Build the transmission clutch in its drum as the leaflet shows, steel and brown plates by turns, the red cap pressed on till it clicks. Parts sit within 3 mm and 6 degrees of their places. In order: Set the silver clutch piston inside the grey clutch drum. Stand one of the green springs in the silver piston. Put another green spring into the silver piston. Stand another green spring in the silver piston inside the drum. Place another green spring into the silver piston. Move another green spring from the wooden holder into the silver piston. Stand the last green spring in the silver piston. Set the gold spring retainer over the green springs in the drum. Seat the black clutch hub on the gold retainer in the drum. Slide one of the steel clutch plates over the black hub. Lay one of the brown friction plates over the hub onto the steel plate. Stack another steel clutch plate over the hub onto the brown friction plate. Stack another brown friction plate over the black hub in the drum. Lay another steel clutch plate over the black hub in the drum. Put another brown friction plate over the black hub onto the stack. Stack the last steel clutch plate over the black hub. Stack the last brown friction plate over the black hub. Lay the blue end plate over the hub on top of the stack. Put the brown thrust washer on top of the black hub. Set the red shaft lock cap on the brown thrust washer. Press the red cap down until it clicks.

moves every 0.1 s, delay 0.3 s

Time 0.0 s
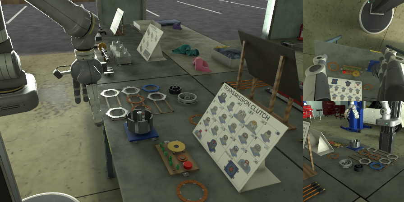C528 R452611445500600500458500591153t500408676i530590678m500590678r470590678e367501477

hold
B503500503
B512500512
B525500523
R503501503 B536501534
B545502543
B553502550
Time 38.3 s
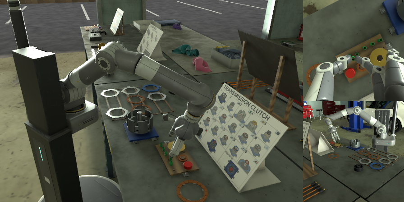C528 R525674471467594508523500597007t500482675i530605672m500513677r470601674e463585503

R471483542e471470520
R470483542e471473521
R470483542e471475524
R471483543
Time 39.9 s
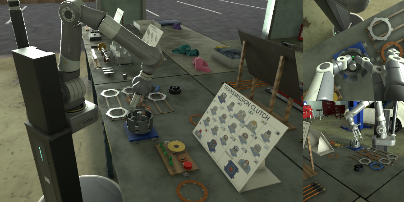C528 R482661537466594508523500597007t500482675i530606672m500513677r470599675e419547543

R500517500
R500507500
hold
hold
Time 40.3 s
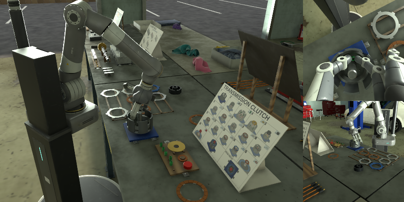C528 R481672537466594508523500597007t500482675i530606672m500513677r470599675e425549539

hold
R500501499e499501496
hold
R500502499
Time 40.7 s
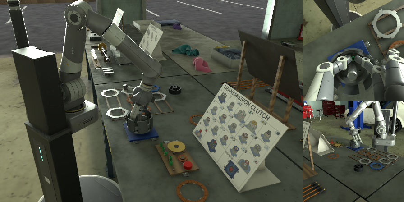C528 R481673537466594508523500597007t500482675i530606672m500513677r470599675e426549538

R500502500
R500503501
R500503500
R499503500
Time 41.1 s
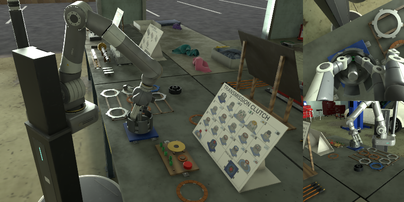C528 R481674536466594508523500597007t500482675i530606672m500513677r470599675e426549537

R499503500
R500502500
hold
hold
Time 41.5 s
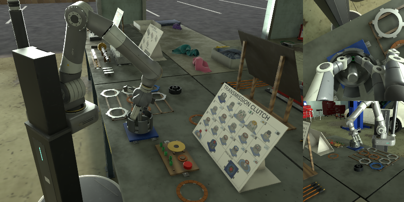C528 R481675537466594508523500597007t500482675i530606672m500513677r470599675e427550537

hold
Rt500503499i500501499m500495499
Rt500499500i500501500m500499500
Rt500498500m500501500
Rt500497500i500502499m500502499
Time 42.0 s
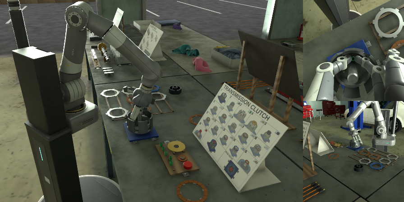C528 R481676537466594508523500597007t500482675i530606672m500513677r470599675e427550537

Rt500497500i500501500m500503499
Ri500499501
Rt500499500i500506496m500504500r500509494
Ri500511492r500514491
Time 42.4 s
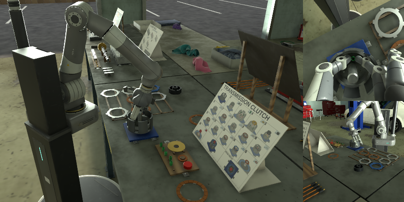C528 R481676537467594508523500597012t500480675i530606671m500515678r470599675e427550537

Ri500508494m500504501r500514491
R500499501i500506495m500504501r500508495
Rm500505501
R500498501i500505496
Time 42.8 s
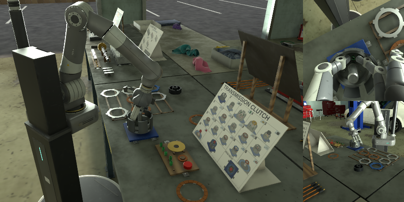C528 R481676536467594508523500597016t500478675i530612667m500517677r470609669e427550537

R500492501m500505501
R499481501
R499472500m500504501
R500469499i500506496m500501501r500502499
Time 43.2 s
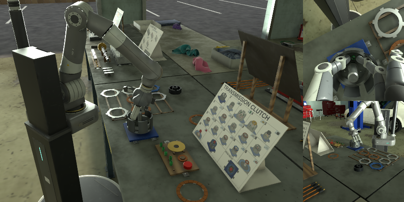C528 R482675536466594508523500597017t500478675i530612667m500519677r470615665e427550537

R503470496t500499500i500509493m500499500r500506496
R506471492500501500500i500509493m500498500r500507494
R510477487500505501500i500506494r500505495
R514486481500512501500i500503497r500505496
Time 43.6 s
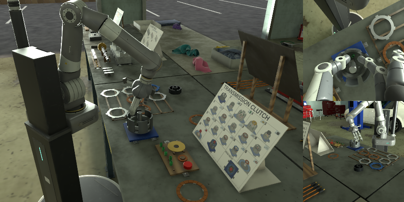C528 R481662536467594508523500597021t500478675i530616665m500523679r470617664e421547541

R517496476500516501500i500505496
R518502474500518500500t500500501i500503497
R520507472500518500500i500504496r500505496
R523512468500518500500i500502498
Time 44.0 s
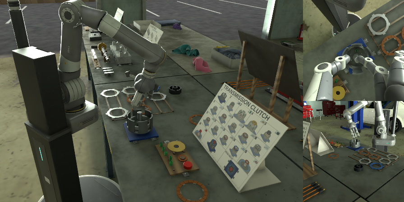C528 R486654530468594512535500594020t500478675i530620661m500521678r470620662e420547541

R526516464500518500500r500502498e523514470
R528519463500517500500e524516468
R527520463499517499500e523517471
R525520465499518499500
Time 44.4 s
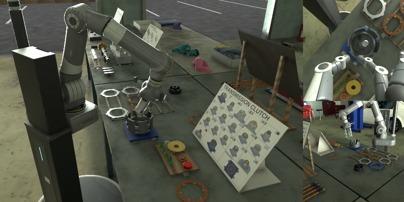C528 R496658516472594521560500580020t500477676i530624657m500521678r470624657e428551531

R524519468500518499500
R524518468500518499500
R523519468499518499500
R523519468499518499500
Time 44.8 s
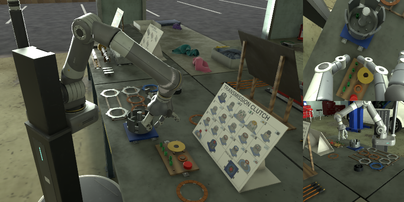C528 R507666500478594528579500561020t500478676i530625657m500521678r470625657e439559518

R520518472499515498500
R515517480499511498500
R509512488499507499500
R504505496
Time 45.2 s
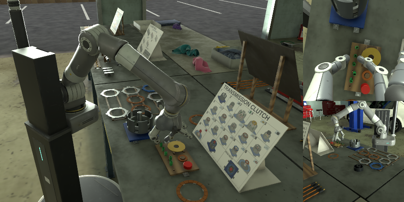C528 R517675486486594532593501537020t500478676i530625657m500521678r470625657e447568508

hold
hold
hold
hold
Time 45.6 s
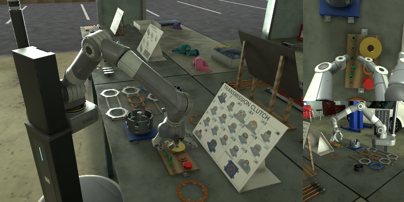C528 R521679481490594533596500529020t500478676i530625657m500521678r470625657e450573504

R500504499
R500508499
R500509500
R499508500
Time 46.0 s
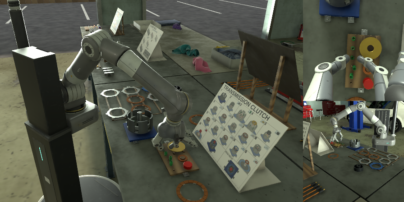C528 R521679481490594533596500529020t500478676i530625657m500521678r470625657e450573504

R499505500
hold
hold
hold
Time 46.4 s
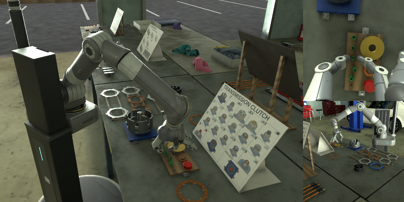C528 R520683481490594533596500529020t500478676i530625657m500521678r470625657e451574503

Rt500506500m500494500
hold
Rt500506500m500494500
Rt500503499i500499501m500496499
Rt500505498i500496504m500493497r500496503
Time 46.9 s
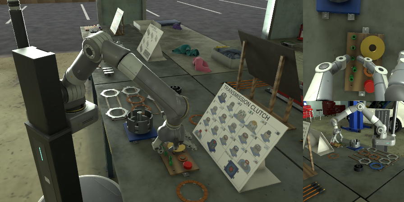C528 R520683481490594533596500529015t500480676i530625657m500518679r470625657e451574503

Rt500506497i500493506m500492496r500493506
R500496500t500504498i500493506m500495498r500492506
R500489500t500504499i500492506r500492506
R499485501i500492506m500498500r500492506
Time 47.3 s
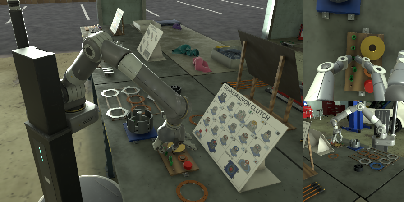C528 R520683481490594533596500529006t500484676i530623659m500513677r470622659e451574503

R498483504i500492506m500497499r500492505
R495482509t500497501i500511491m500504502r500511491
R490480517t500498501i500511491m500504502r500513490
R484479527t500498501m500503502r500511492
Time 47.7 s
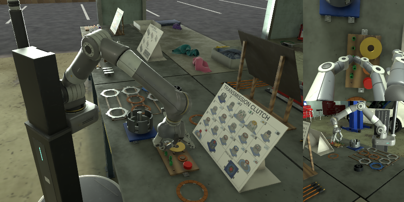C528 R520678481490594532596500529000t500488674i530613667m500509676r470612667e450572504

R479481536i500504496r500504496
R476482542e473475525
R475482544r500501499
R476483540i500501499
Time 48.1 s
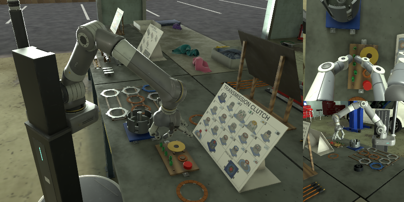C528 R515669491491594532596500529004t500486675i530622659m500513678r470624658e444565511

R486490524
hold
hold
hold
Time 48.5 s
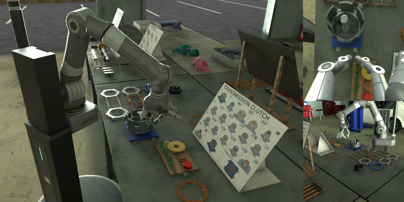C528 R505662509491594532596500529004t500485676i530624657m500513678r470625656e432554524

hold
R507505488t500493500m500507500
R515512474t500491500m500508500
R521519465m500507500
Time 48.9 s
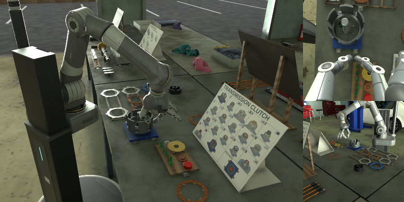C528 R505662509490594532596500529004t500485676i530624657m500513678r470625657e431554525

R524523461
R525525460
R524525461
R518523469
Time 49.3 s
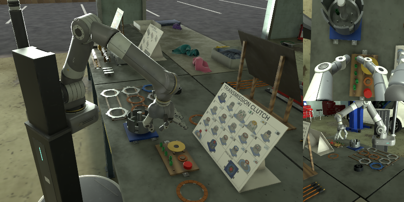C528 R512668497490594533596500529019t500478676i530624657m500520678r470625657e438559517

R512520479
R506511490
R502503497
hold
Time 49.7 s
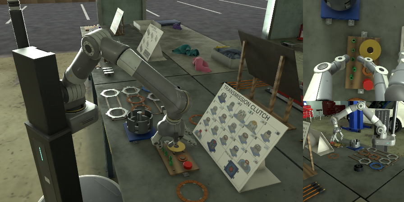C528 R520679482489594533596501529021t500477676i530624657m500521678r470625657e450572505

hold
R499498501500503500500
R498496502500506500500
R498496501500509500500
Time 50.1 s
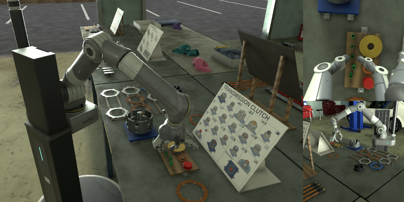C528 R521681480490594533596500529021t500477676i530624657m500521678r470625657e451574503

R498498501500511500500
R498502501500509500500
R498505501500505500500
R499504501
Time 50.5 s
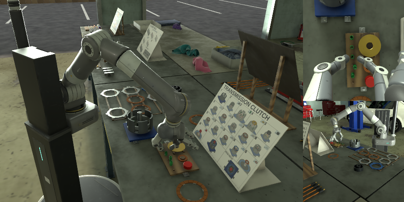C528 R521679480493594534598500518021t500477676i530624657m500521678r470625657e450573504

hold
R500500500
hold
hold
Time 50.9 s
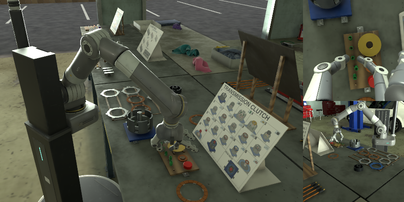C528 R520681481496594534599500512021t500477676i530624657m500521678r470625657e449572505

R500504500
R501507500
R501509500
R500508500
R500505500
hold
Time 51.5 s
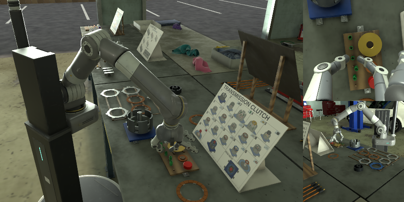C528 R521683481496594534599500512021t500477676i530624657m500521678r470625657e450572504

R500500500
hold
Rt500503500m500495500
Rt500504500
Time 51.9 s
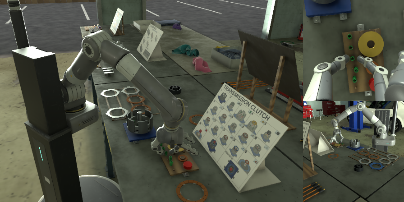C528 R521685481496594534599500512021t500477676i530624657m500521678r470625657e450573504

Rt500504500m500495500
Rt500504501m500495500
Rt500504500
Rt500501500m500498499
Rt500503498i500498502m500494497r500498502
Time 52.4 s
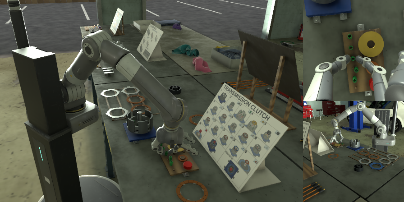C528 R521685481496594534599500512013t500480676i530624657m500516678r470625657e450573504

Rt500505498i500495504m500490496r500493506
R500499500t500507497i500493506m500488495r500493506
R500492500i500492506m500489496r500492506e495497499
R500485500t500508497i500492506r500492506
